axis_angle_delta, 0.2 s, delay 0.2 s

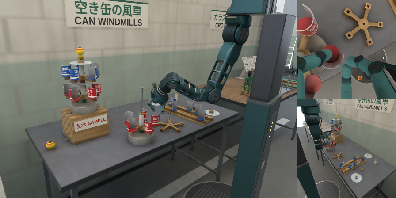R 342 276 182, 22 -40 -89, -88 -47 -1, 21, tips 0 -38 154, 8 5 153, -8 5 153. Base. Camera -387 1195 643, 63 -71 -32, -74 -67 2

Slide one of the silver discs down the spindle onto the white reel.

position: 0.3 -2.2 -0.1; rotation: -0.04 0.17 -0.98 6.4; gripper: 2.8; thumb: 0.0 -1.3 0.0; index: 0.0 0.0 0.0; middle: 0.0 0.0 0.0
